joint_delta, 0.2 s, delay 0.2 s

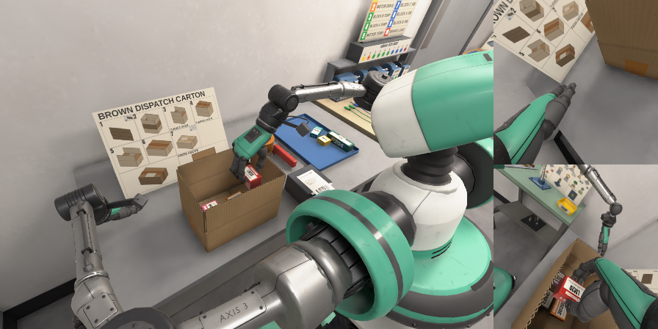R joints 111 16 -87 101 103 -61 -4, 388 144 204, -1 -6 -100, 2 100 -6, 33, tips 15 22 124, 24 70 126, 6 70 125, -10 42 56, -22 42 51. L joints 26 94 -23 93 102 -60 -24, 461 500 82, -21 10 -97, -90 37 23, 30, tips 55 -104 74, 27 -144 97, 5 -153 102, -17 -145 97, -39 -123 85. Torso joints 194. Base. Camera -10 469 692, 59 -46 -66, -56 -82 7

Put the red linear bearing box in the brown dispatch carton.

R410496393528369619528485t502520495i499489498m499490497r500500500l500500500 L500501500500502501499500t500500501i500501501r500500500l500500500 B500500500
